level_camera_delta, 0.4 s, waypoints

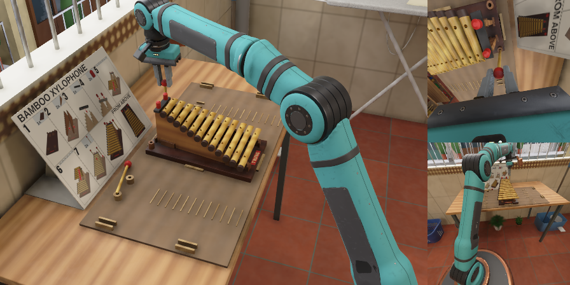R -147 674 1199, 7 100 5, -94 5 33, 20. Camera 1646, 0 60 80, 100 0 0

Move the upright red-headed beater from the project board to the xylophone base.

R500516500500500500480
